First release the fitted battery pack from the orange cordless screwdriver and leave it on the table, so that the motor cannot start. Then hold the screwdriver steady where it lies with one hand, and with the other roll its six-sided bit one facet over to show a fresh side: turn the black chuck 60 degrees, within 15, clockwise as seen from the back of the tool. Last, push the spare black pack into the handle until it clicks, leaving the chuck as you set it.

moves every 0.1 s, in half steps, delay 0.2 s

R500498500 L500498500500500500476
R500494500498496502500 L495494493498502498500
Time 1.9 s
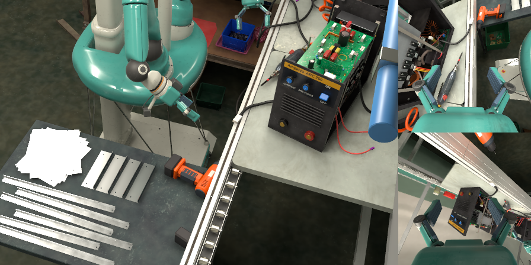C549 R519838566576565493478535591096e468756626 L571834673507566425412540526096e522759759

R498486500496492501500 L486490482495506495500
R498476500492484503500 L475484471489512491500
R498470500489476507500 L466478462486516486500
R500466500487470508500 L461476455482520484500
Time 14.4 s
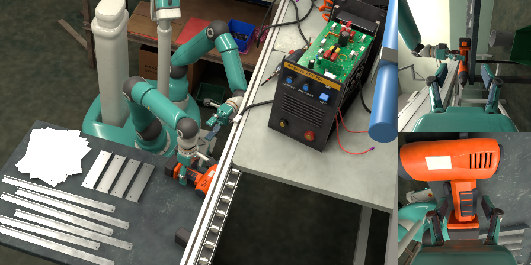C549 R519915562507600496452500413072e467866618 L536915616444500417500600500072e542875718

R498498500500500500460
R498498500500500500460
R500498500500500500460
R500498500500500500490
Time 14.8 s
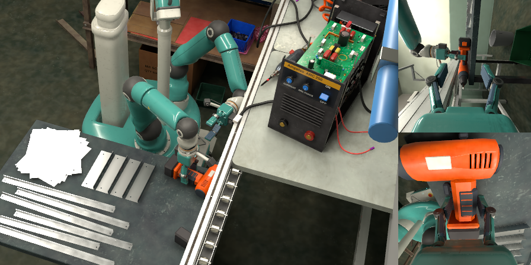C549 R519915562508600496452500413042e467866618 L536915616444500417500600500072e542875718

R500498500500500500490
R500498500500500500490
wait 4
R503492506
R506488515500502500500
R511486528
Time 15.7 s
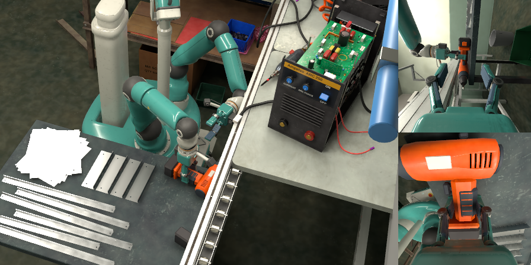C549 R519915562507600496451500413042e467866618 L536915616444500417500600500072e542875718

R514484536
R518482547500504496500
R523478555500506496500
R525480560500504498500
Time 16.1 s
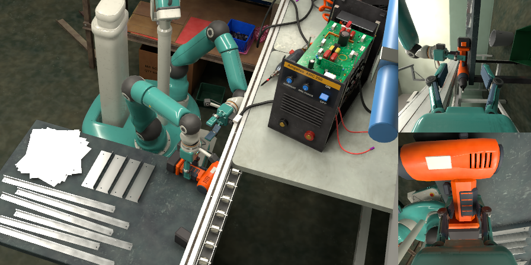C549 R521914568506600495450499413041e464866619 L536915616444500417500600500072e542875718

R525486562500504498500
R525492562502506496500
R523494557
R518494547502502498500
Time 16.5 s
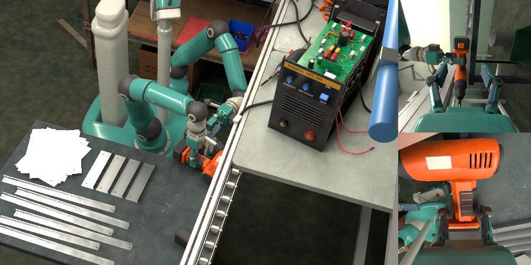C549 R527912581506600494447499415041e461867619 L536915616444500417500600500072e542875718

R514496536500502498500
R511500528
R508500519500502498500
R505496511
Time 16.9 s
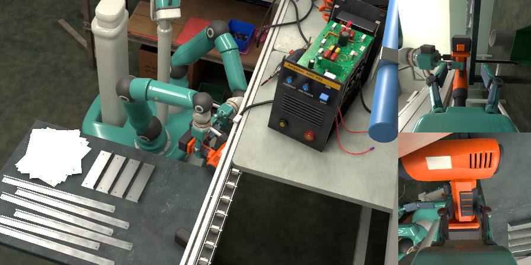C549 R530912591506600494445499417041e460867619 L536915616444500417500600500072e542875718

hold
R500492502502500496500
hold
R498492500
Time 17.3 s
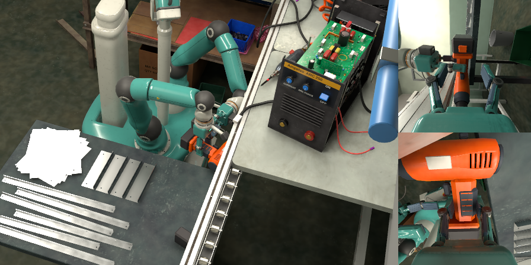C549 R531913593506600495444499417041e461867618 L536915616444500417500600500072e542875718

L498498500
L491494489
L485492478
L480492469
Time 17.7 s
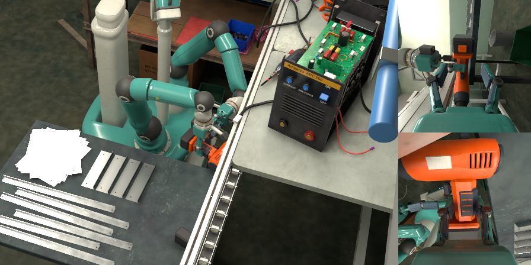C549 R531913593507600495444500417041e460867619 L536915616444500417500600500072e542875718

L476492465
L478494467
L481494475
L484496482
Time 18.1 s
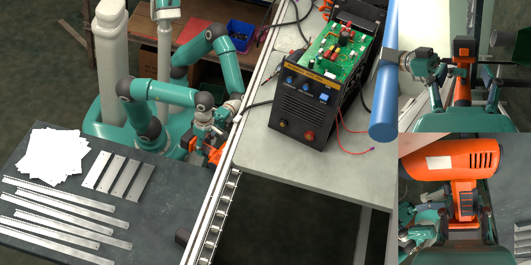C549 R531913593507600495444500417041e460867619 L532914609444500417500600500072e540876713

L488498484
hold
hold
hold
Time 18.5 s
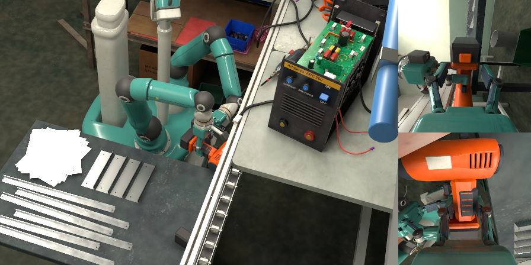C549 R531913593507600495444500417041e460867619 L529914604444500417500600500072e539876710

L500498500500502500460
L500498500500502500460
L500498500500500500460
L498496502500498500460
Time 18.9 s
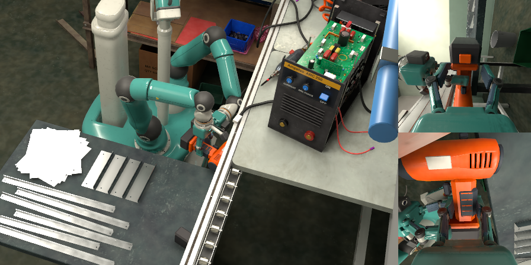C549 R531913593507600495444500417041e460867619 L529914604443500418500600500068e539877710

L498496502500500500460
L498498502500500500490
L498498500498500500490
L498498500500500500490
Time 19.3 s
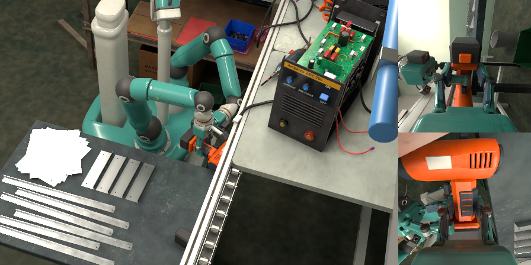C549 R531913593507600495444500417041e460867619 L529914605444500417500600500054e539876710

R500492502500500496500
hold
hold
hold
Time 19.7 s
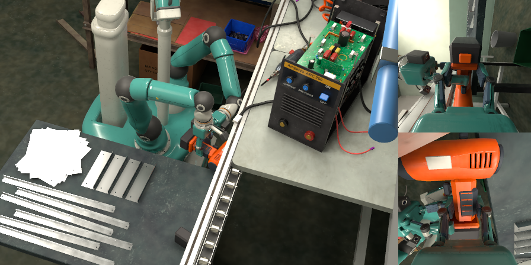C549 R531913593507600495444500417041e460867619 L529914604444500417500600500054e539876710

hold
L498496500
R500496500500500500530 L500494500
hold
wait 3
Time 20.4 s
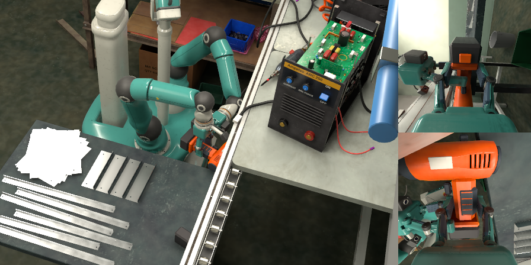C549 R531913592507600496444500417059e460867618 L529915604444501417499600502054e539877710

hold
hold
hold
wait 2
R500496502
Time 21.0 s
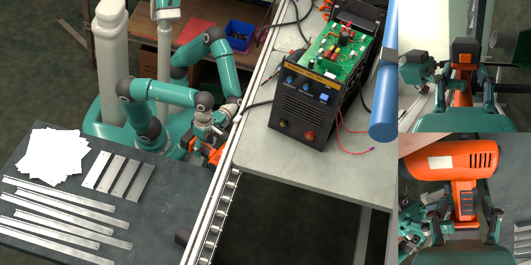C549 R531913593507600495444500417072e460867619 L529914604444501417499600502053e539876710

R500484502498500498500 L498494502
R498466502495500493500
R491444505491500489500
R484428512490500485524
R471424523486500480500
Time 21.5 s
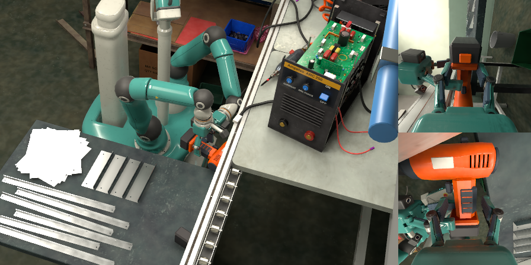C549 R531910593509599494444500417072e459867619 L529914605444501417499600502053e539876710

R458430533485500476500
R444454543485500476500
R438478549485500478500
R442504547486500480500 L500494500496500498500
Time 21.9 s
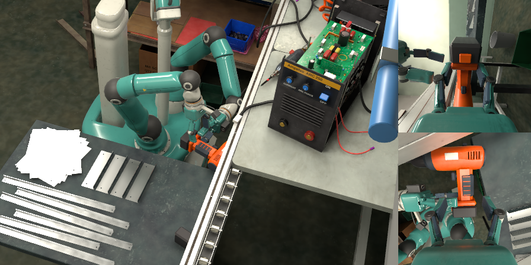C549 R525895597523596484444500417079e448871617 L529914605444501417499600502053e539876710

R449528540488500482500
R467540526492500487500
R482536514495500493500
R493522507498500498500
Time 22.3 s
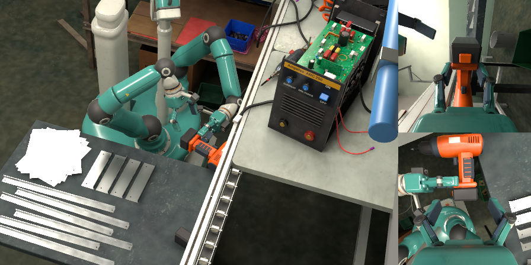C549 R513895607538589474444500417096e436885602 L529914605444501417499600502053e539876710

hold
hold
hold
hold
